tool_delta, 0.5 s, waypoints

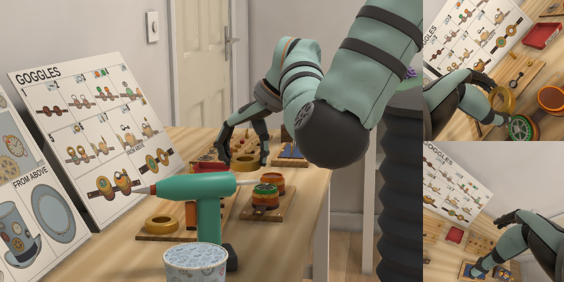R 127 -33 1239, 0 100 0, -81 0 58, 81, tips 13 -10 103, 18 89 104, 3 90 105. L 51 280 1080, 0 100 1, 95 0 -31, 49, tips 13 -7 105, 21 -68 105, 5 -68 105. Camera 374, -1 22 98, 100 3 0

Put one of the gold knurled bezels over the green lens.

R499500500 L491540523500499470485t500488499i499506499m500506499
